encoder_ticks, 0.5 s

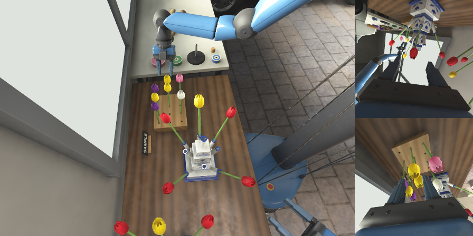R joints 37 34 58 22 -95 -101, 559 -476 991, 18 33 -93, -90 43 -2, 45. L joints 38 -3 80 77 -104 -105, 406 204 994, 35 -92 -15, 93 36 -4, 67. Torso joints 840. Base. Camera 665 121 1618, -11 -48 -87, -94 33 -7
2472,2431,2713,2298,966,904,45,2481,2009,2953,2925,860,858,67,840,0,0,2048

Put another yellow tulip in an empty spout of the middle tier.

2473,2425,2659,2296,1036,882,42,2481,2009,2953,2925,860,858,67,840,0,0,2048
